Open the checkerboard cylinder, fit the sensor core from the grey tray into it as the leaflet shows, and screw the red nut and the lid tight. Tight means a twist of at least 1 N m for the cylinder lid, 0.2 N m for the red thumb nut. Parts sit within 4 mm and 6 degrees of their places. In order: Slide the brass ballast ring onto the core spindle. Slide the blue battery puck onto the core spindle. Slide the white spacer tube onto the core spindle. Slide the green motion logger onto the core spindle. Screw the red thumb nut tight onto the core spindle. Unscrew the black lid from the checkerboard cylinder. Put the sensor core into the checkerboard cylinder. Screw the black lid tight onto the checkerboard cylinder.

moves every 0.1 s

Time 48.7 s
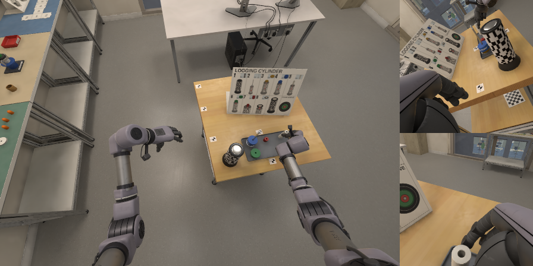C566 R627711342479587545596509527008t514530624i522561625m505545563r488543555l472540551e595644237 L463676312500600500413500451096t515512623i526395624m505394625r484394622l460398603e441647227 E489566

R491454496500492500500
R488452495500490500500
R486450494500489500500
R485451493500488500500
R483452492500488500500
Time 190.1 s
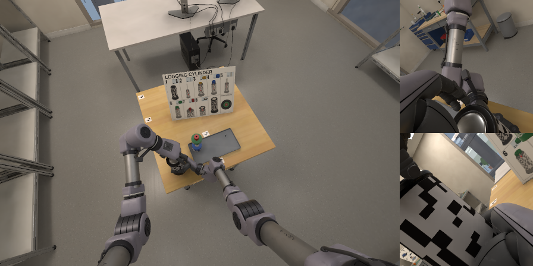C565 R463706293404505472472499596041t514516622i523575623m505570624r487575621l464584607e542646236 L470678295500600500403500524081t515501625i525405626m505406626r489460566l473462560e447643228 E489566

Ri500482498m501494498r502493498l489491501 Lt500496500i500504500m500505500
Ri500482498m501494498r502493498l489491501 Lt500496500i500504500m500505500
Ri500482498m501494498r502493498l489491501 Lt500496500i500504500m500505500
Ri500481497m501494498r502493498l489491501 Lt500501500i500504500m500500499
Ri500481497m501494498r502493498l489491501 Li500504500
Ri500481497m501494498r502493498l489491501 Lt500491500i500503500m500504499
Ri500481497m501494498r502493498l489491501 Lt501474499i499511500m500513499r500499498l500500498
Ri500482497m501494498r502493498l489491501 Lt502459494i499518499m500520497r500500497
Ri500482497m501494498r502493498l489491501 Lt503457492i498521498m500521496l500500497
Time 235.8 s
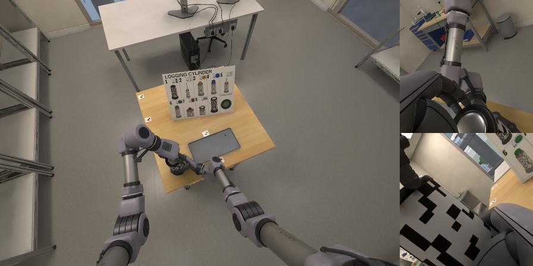C566 R457709295404505471471500596046t515515623i523578625m505575625r486579621l463590607e536650236 L463682296500600500403500524072t515496624i524410625m505410625r488458556l472461551e440647229 E489566

Ri501482498r500493499l495497500 Lt500499500i500499500m500499500
Ri501482498r500493499l495496501 Lt501500500i500499500m500499500
Ri501482498r500493499l495496501 Lt500504500i500495500m500495500
Ri501482498r500493499l494496501 Lt500509499i501492500m500491500r500501505l500501504
Ri501482498r500493499l494497501 Lt500509500i501492500m500491500r500502506l500502506
Ri501482498r500493499l494497500 Lt500504500i500496500m500496500r500502507l500501507
Ri501482498r500493499l494497500 Lr500501505
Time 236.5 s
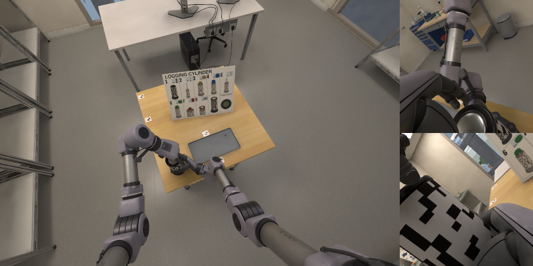C566 R457709295404505471471500596046t515515623i523578625m505575625r486579621l463590607e536650237 L463682296500600500403500524090t515505624i525401625m505400625r489460561l473462555e440647229 E489566

Ri501482498r500493499l494497500 Lt500498500i500502500m500502500l500500503
Ri501482498r500493499l494496501 Li500503500m500503500r500500502
Ri501482498r500493499l494496501
Rt500536492i501482498r500493499l493496501 L501500500500490500500
Ri501482498r500493499l493496500 L501500500500472500500
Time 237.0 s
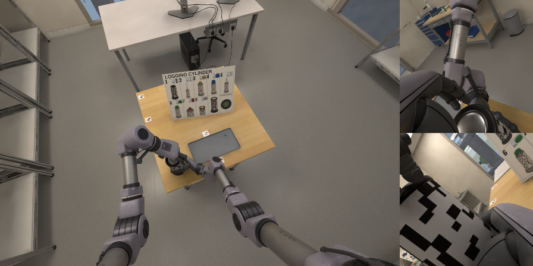C566 R457709295404505471471500596046t515515623i523578625m505575625r486579621l463589607e536650236 L463682296500600500401500512085t515503624i525404625m505403625r489460566l473462559e440647228 E489566

Ri501482498r500493499l493496500 L500501499500460500500
Ri501482498r500493499l493497500 L500501499500456500500
Rt501536492i501482498r500493499l493495501 L501500500500455500500
Ri501482498r500493499l493495501 L501500499501455500500
Ri501482498r500493499l493495501 L500500499501455500500
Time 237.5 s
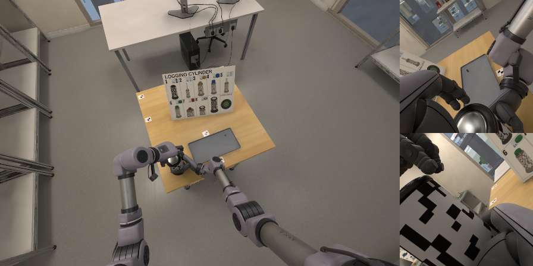C566 R457709295404505471471500596046t516515623i523578625m505575625r486579621l463588607e536649237 L463682296499600499424499435085t515503624i525404625m505403625r489460566l473462559e441653209 E489566

Ri501482498r500493499l493495501 L500500499501455500500
Ri501482498r500493499l493495501 L501500500501466500500
Ri501482498r500493499l493495501 L501500500501483500500
Ri501482498l493495501
Ri501482498r500493499l493496501
Ri501482498r500493499l493496501
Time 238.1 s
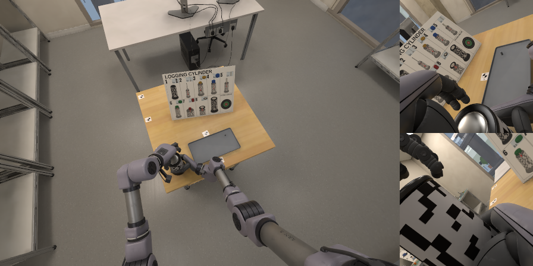C566 R457709295404505471471500596046t516515623i523578625m505575625r486579621l463588607e536649237 L463682297500600500456500410085t515503624i525404625m505403625r489460566l473462559e448654199 E489566

Ri501482498r500493499l492496501
Ri501482498r500493499l492496501
Ri501482498r500493499l492496500 L501501499
Ri501482498r500493499l492496500
Ri501482498r500493499l492496500
Ri501482498l492495501
Ri501482498l492495501
Ri501482498l492495501 Lt500497500i500502500m500502500
Ri501482498m501487496l492495501 Lt500494500i500505500m500505500
Ri501482498m501487496l492495501 Lt500494500i500505500
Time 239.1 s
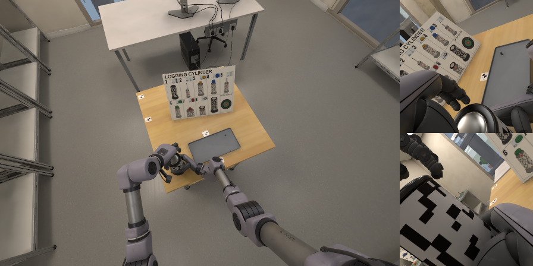C566 R457709295404505471471500596046t516515623i523578625m505575625r486579621l463588607e536649237 L463682296500600500456500410080t515501624i525406625m505405625r489460566l473462559e449654199 E489566

Ri501482498m501487496l492496501 Lt500494500i500505500m500505500
Ri501482498l492496501 Lt500494500i499505500m500505500
Ri501482498l492495501 Lt500494500i499505500m500505500
Ri501482498l492495501 Lt500499500i500501500m500501500
Ri501482498l492496501 Lt501484500i499508500m500507499r500500499l500500499
Ri501482498l492496501 Lt502468497i499516500m500514498r500500497l500500497
Ri501482498l492496500 Lt503455491i498523499m500521496
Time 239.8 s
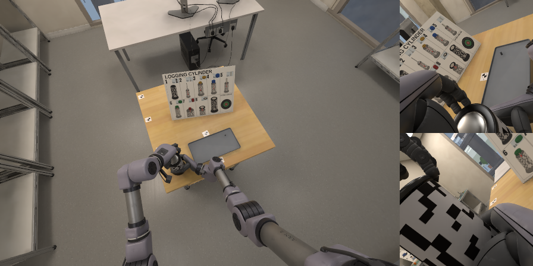C566 R457709295404505471471500596046t516515623i523578625m505575625r486579621l463588607e536649237 L463682296500600500456500410068t514494624i524411625m505411625r489460564l473462557e449654199 E489566

Ri501482498l492496500 L501500500499502500500r500500497
Ri501482498l492496500 L501501500499512500500t504456490i498523498m500521496r500500497l500500498
Ri501482498l492495501 L501501500500524500500l500500498
Ri501482498l492495501 L500501499500529500500t505456490r500500497l500500498
Ri501482498l492495501 L501501499500529500500r500499497l500499498
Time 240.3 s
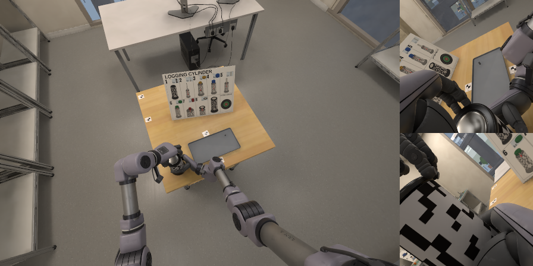C566 R457709295404505471471500596046t516515623i523578625m505575625r486579621l463588607e536649237 L463682296499600500427500431067t514493625i524411625m505412625r489460560l473462554e443654204 E489566

Ri501482498l492495501 L501501499500529500500
Ri501482498l492496501 L501500499499529499500r500499498l500499498
Ri501482498l492496501 L501500499499529499500
Ri501482498l492495501 L501501499499530500500
Rt500537492i501482498m501487496l492495501 L501501499499529500500t506456490r500499499l500499498
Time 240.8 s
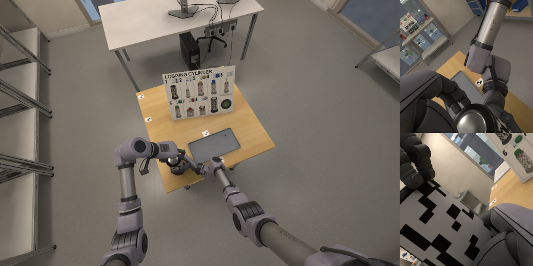C566 R457709295404505471471500596046t516515623i523578625m505575625r486579621l463588607e536650236 L463682296500600500402500481067t514493625i524411625m505412625r488459557l473461552e439651217 E489566

Ri501482498m501487496l492495501 L501500499500529500500
Ri501482498m501487496l492495501 L501500498500529500500
Ri501482498l492495501 L501501498499527500500
Ri501482498l492496500 L501500498499517500500
Ri501482498l492496500
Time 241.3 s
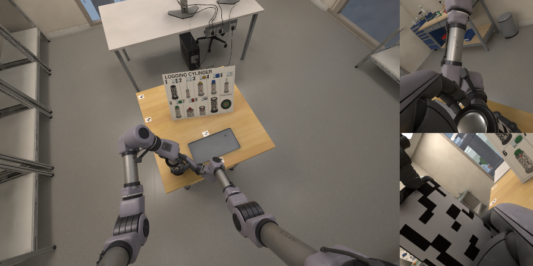C566 R457709295404505471471500596046t516515623i523578625m505575625r486579621l463588607e536650236 L463682296500600500403500523067t514494625i524411625m505412625r488458556l472460551e440647229 E489566

Ri501482498l492496501
Ri501482498l492495501
Ri501482498l491495501 Lt504466495i499517499m500516498r500499500
Ri501482498l491495501 Lt501488500i500506500m500505500
Ri501482497m501487495l491496501 Lt500501500i500499500m500499500r500501500
Ri501482497m501487495l491496501 Lr500501500
Ri501483498m501487496l491495501 Li500499500m500499500
Ri501483498m501487495r500492499l491496500 Lt501499500i500499500m500499500
Ri501483498m501487495l491496500 Lt501501500i500497500m500497500
Ri501483498m501487495l491495501 Lt501506500i501494500m500494500r500501503l500501503
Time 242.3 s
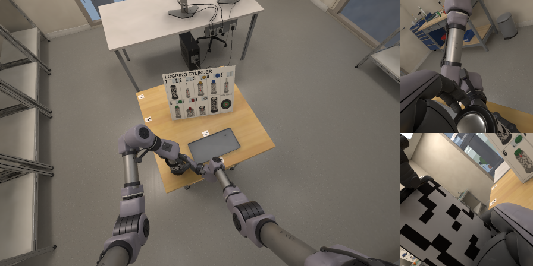C566 R457709295404505471471500596046t516515623i523578624m505575625r486579621l463588606e536650236 L463682296500600500403500523075t514498624i525408625m505408625r488458556l472460551e440647229 E489566

Ri501483498m501487495r500492499l491495501 Lt502510499i501491500m500491500r500501505l501502505
Ri501483498m501487495r500492499l491495501 Lm500492500r500501505l501502505
Ri501483498m501487495r500492499l491495501 Lt500503500i500496500r500501506l500501505
Ri501483498m501487495l491495501 Lm500499500l500500504
Ri501483498m501487495l491495501 L500500500500499500500t500498501i500501500m500502500r500500504
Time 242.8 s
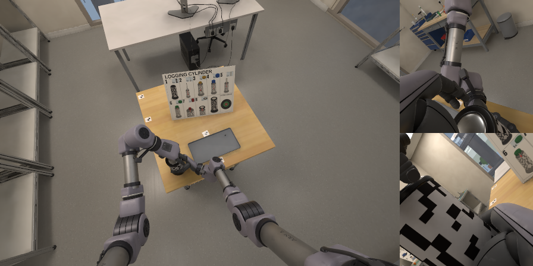C566 R457709295404505471471500596046t516515623i523578624m505575625r486579621l463588607e536650237 L463682296500600500403500523091t515506624i525399625m505400625r489460565l473462558e440647229 E489566

Ri501483498m501487495l491495501 L500495500500492500500i500502500
Ri501483498m501487495l491495501 L500490500500485500500t500499500i500502500l500500501
Ri501483498m501487495l491495501 L500491500500482500500
Ri501483498m501487495l491495501 L499494500500481500500
Ri501483498m501487495l491495501 L499496500500481500500
